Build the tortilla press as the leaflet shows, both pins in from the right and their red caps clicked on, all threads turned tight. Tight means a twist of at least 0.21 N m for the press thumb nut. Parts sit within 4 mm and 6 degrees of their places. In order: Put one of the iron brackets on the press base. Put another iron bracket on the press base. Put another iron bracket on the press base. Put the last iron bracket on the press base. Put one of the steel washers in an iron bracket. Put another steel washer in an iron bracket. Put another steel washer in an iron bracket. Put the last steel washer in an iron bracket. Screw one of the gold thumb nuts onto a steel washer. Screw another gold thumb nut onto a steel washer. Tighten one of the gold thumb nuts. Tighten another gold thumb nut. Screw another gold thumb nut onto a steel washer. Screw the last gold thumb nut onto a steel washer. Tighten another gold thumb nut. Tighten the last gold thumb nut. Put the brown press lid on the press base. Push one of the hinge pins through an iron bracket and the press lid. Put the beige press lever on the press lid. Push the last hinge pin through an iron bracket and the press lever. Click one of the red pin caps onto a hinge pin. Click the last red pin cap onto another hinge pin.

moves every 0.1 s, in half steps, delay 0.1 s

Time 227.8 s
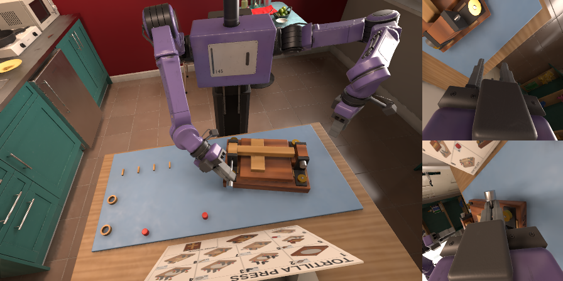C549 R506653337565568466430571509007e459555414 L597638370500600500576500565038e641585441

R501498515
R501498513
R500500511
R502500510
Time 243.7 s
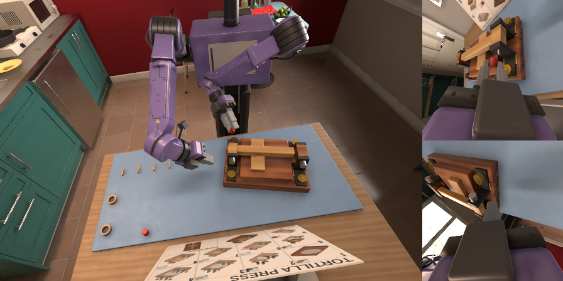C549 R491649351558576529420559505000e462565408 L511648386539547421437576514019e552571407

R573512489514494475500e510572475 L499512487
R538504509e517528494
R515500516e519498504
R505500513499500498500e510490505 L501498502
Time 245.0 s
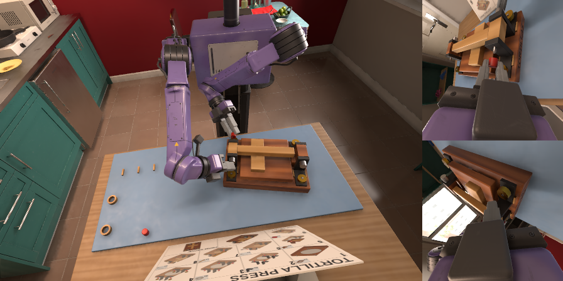C549 R507652349567563539430570508000e467579402 L511652385541550424430571509019e552574405

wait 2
L501500497498500501500
L502500493
L501500491
L501500491
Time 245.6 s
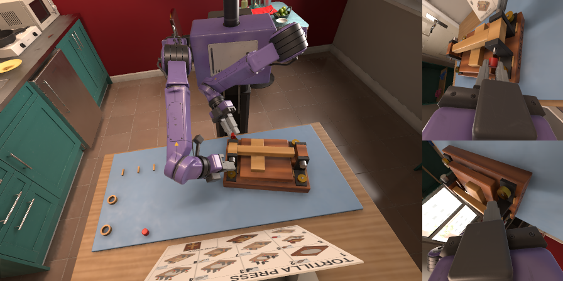C549 R507652349567563539430570508000e467579402 L511652384541550424430571508019e552574405

L501500491500502500500
L501500491
L499500492
L498500490
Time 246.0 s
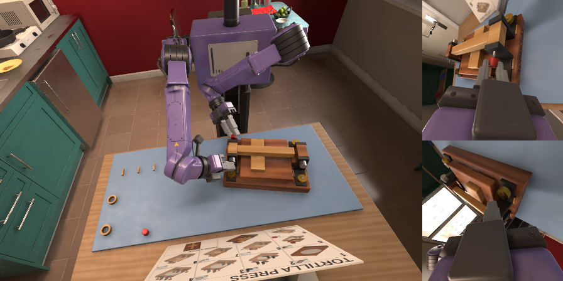C549 R507652349567563539430570508000e467579402 L511652382541550424430571509019e553575404

L498500490
L500500489
L500500489
L499498492e505508496
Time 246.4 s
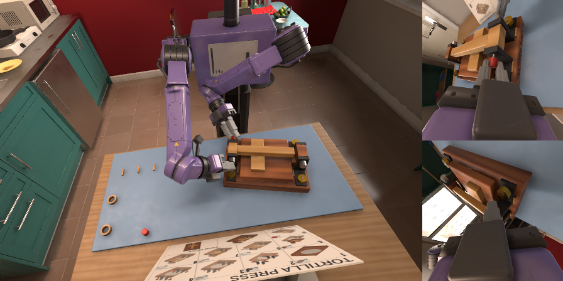C549 R507652349567563539430570508000e467579402 L511652380541550424430571509019e554576404

L498498494e503508497
Le501506497
hold
hold
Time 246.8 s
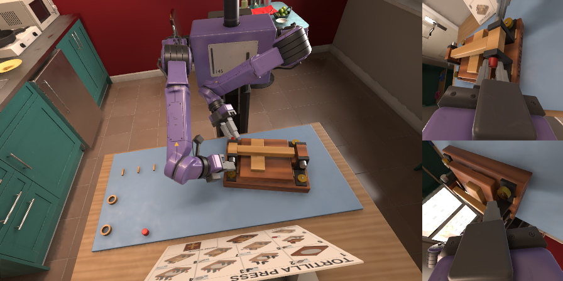C549 R507652349567563539430570508000e467579402 L510652379541550424430571509019e555577403

hold
L501500502498500501510
L501500502500500500508
hold
L500498500500500500500
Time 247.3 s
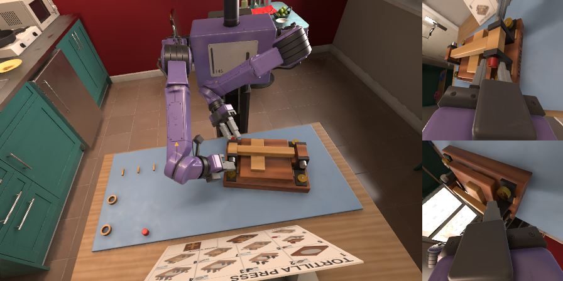C549 R507652349567563539430570508000e467579402 L511652379541550423430571508027e555577403

L502500506
L506502521
L508504533
L506502526
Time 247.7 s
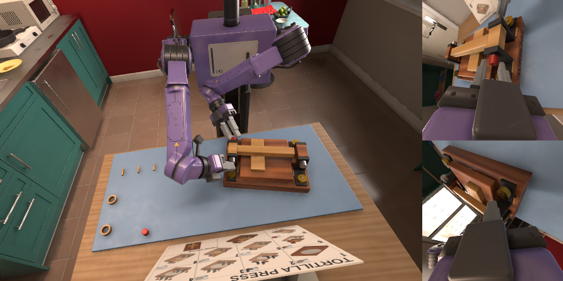C549 R507652349567563539430570508000e467579402 L511653382541550423430571508027e553575404

hold
hold
L501500502500500500473
hold
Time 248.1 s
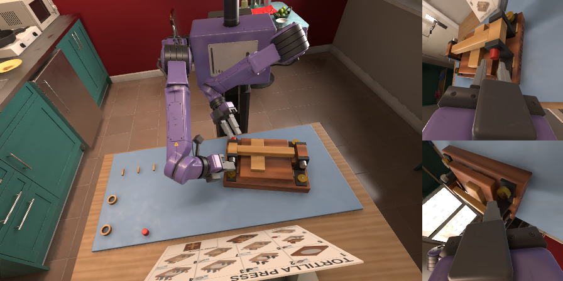C549 R507652349567563539430570508000e467579402 L512653383541550423430571508027e553575405

hold
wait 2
L499498496
L499498492
R501500504 L498500490e505508496
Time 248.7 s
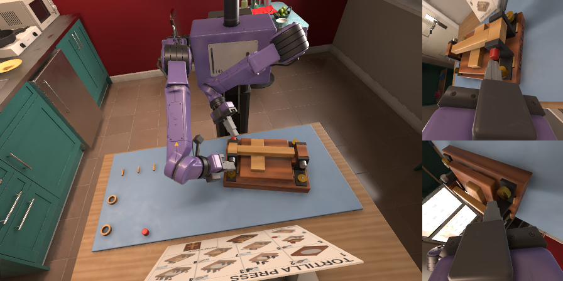C549 R507652349567563539430570508000e467579402 L512653383541550423430571508000e553575405

R503500507 L499500492e507508495
R504500509 L500500494e505508496
R502500512 L501498491e505506496
R504500516 L500498489
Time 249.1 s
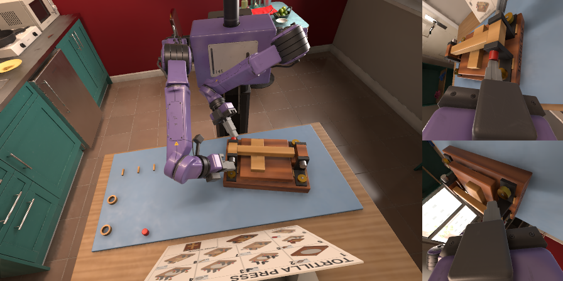C549 R507652349567563538429571508000e467578402 L511653382541550424430571509000e554576404

R505502518 L499496485
R506502521 L500496483
R507504523 L501496480
R507504525
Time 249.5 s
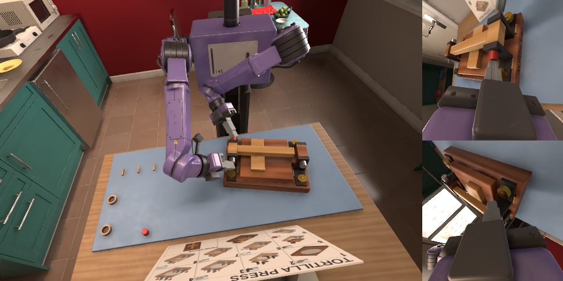C549 R506652349568564537430571507000e467576403 L511653382541551424430571509000e554576404

hold
hold
hold
R508506514 L503496490
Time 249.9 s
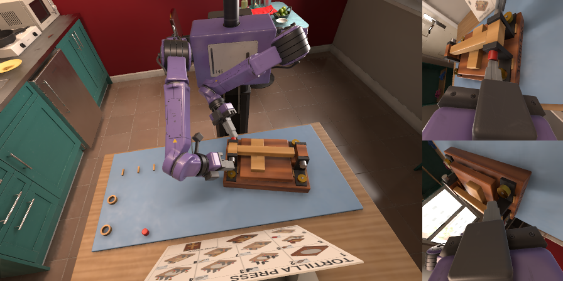C549 R506651349568564536429571507000e467576403 L511653382541551425430571509000e554576404

R508506503 L504496500
R504506494 L504496511
R501502485 L505498518
L502500516
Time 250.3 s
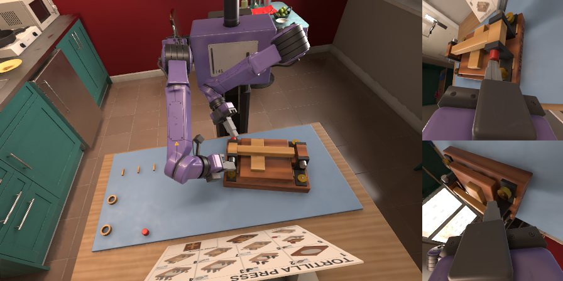C549 R507652348567563539429570508000e467580401 L512653384541550423430570508000e553575405

R499500492
hold
hold
hold
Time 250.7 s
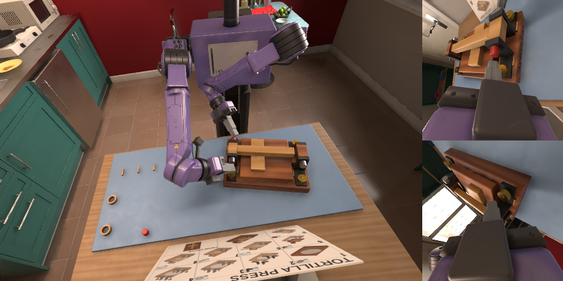C549 R507652347567563539430571508000e466582401 L512653384541550423430571508000e552574405

R499482498503510497536
R496466495508522493500
R482464486517546487500
R463478476526568479500
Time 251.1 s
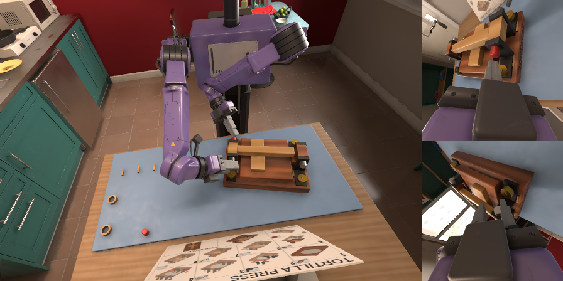C549 R506648346575558533434573521036e465577402 L512653384541550423430571508000e552574405

R444494466531582475500e453464507
R431502460533584474500e451472506 Le503506497
R423508455532584477500e455478506 L500500500
R417510452532584477500
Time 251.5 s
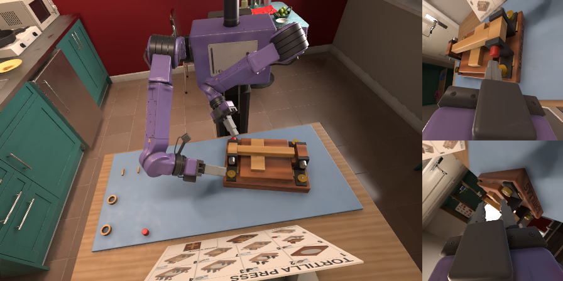C549 R496647340590543502464572559036e458572403 L512653384541550423430571508000e552574405

R413514452531584475500
R409516451531584475500
R404518451531584475500
R402520450532586477500
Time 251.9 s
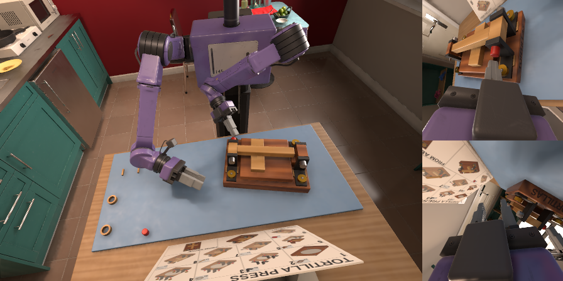C549 R477650329584532456520557580036e451569405 L512653385541550423430571508000e553575405

R400524451532586477500
R400526452532586477500
R399528455531586475500e450484510
R400528457531586475500e397480522
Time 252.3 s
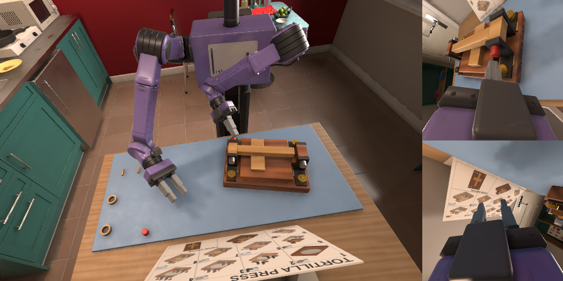C549 R458655320554534423569534564036e449568405 L512653384541550423430570508000e553575405

R403526458531584475500e392486524
R406528461532584477500e434498517
R416528466532584477500e474502506
R430528469532580477500e507506495
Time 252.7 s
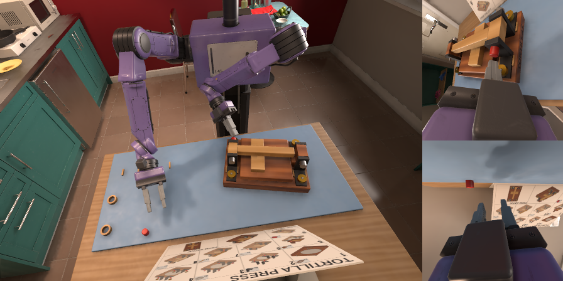C549 R439661313514546412597511521036e434566409 L511653385541550423430571508000e553575405

R452524476527566481500e528506489
R471518479518550487500e539508485
R487512482510528494500e529512487
R496510484e513514489
